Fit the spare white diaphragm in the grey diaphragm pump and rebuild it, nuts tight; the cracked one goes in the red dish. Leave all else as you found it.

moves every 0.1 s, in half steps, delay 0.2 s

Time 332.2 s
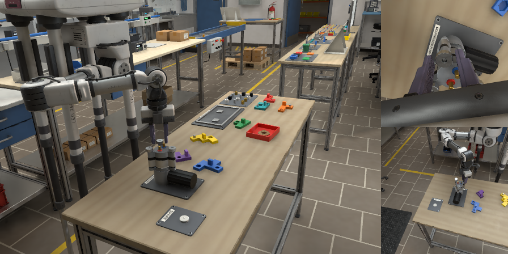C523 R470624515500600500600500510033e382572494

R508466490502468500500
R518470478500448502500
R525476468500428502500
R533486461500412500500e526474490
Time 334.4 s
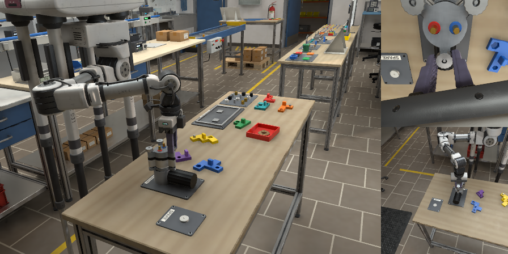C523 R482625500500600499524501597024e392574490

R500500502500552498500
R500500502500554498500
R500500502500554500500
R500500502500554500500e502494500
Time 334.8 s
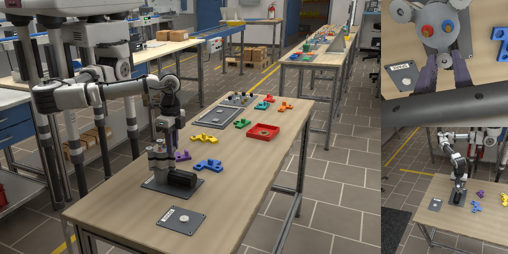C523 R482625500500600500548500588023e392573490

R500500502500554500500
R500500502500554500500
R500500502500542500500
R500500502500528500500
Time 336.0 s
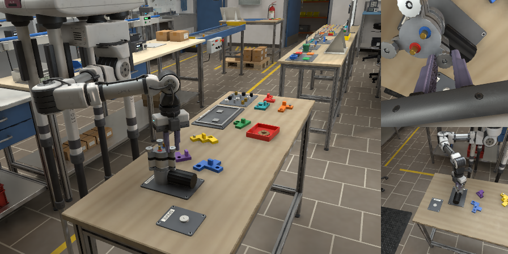C523 R482625500500600500593500537023e392573490

R500500502500520500500
R500500502500520500500
R500500502500522500500
R500500500500500500500
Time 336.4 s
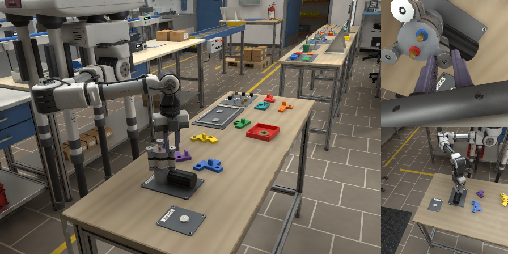C523 R482625500500600500596500526023e392573490

hold
hold
hold
hold
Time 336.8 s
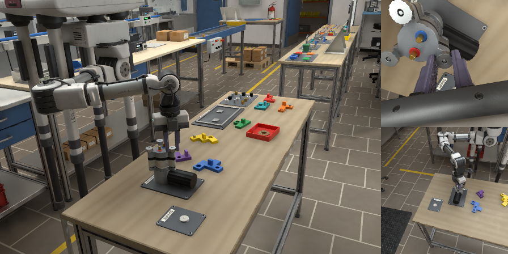C523 R482625500500600500597500524023e392573490

R500498500500502500500
R500496500500518500500
R500494500500536500500
R500494500500550500500
R500494500498550500500e502490500
R500494500498534500500
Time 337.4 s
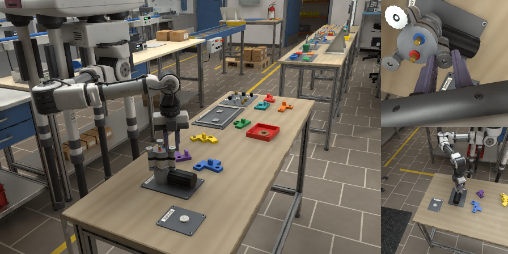C523 R482625500500600500600500505023e392574490

hold
hold
R500500500500500500500
hold
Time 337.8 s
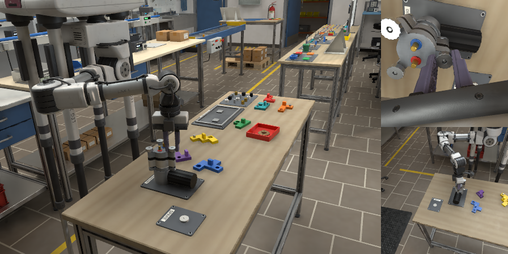C523 R482625500500600500600500492023e392573490

hold
hold
R500500500500500500510
hold
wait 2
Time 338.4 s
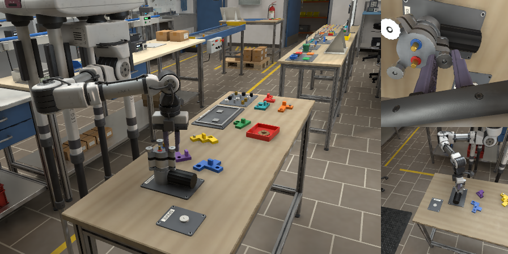C523 R482625500500600500600500492024e392573490

R500498500
R500480500500504500500
R500460500500506500540
R496438508500504500540
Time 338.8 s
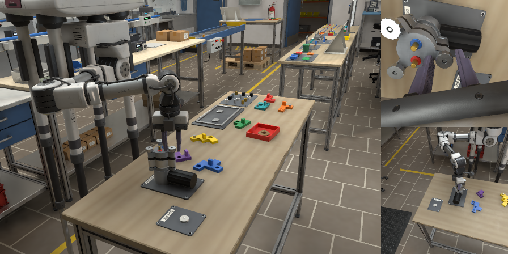C523 R482625500500600500600500492033e392573490

R490422518500500500540
R477420542500500500540e488452506
R465428567500500500534e474424516
R463450571e472428520
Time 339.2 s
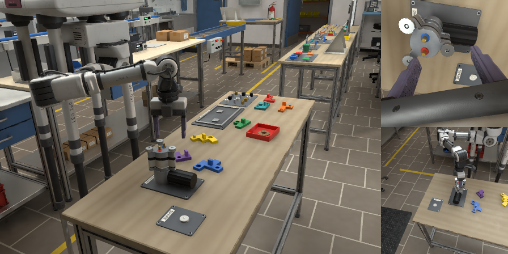C523 R480609504501600500599499490090e391565490

R469472559e478456514
R483490534
hold
hold
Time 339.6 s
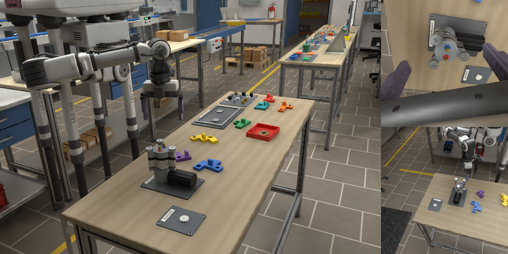C523 R474602515500600499600500490110e387556493

R500500500
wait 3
R500504500
hold
hold
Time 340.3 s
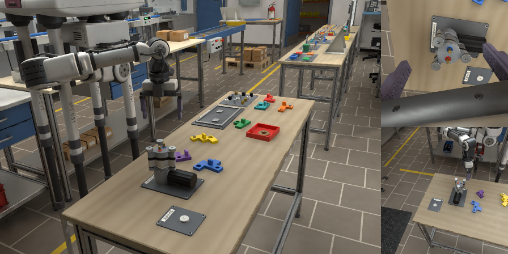C523 R473602516500600500599500490110e386555493

hold
hold
hold
hold
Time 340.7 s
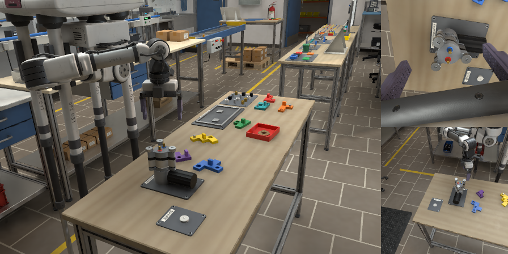C523 R473603516500600500599500490110e386556493

hold
hold
hold
hold
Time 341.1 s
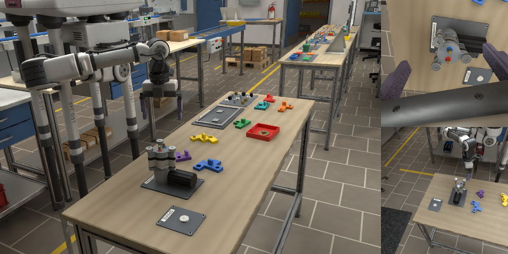C523 R473603516500600500599500490110e386556493

done
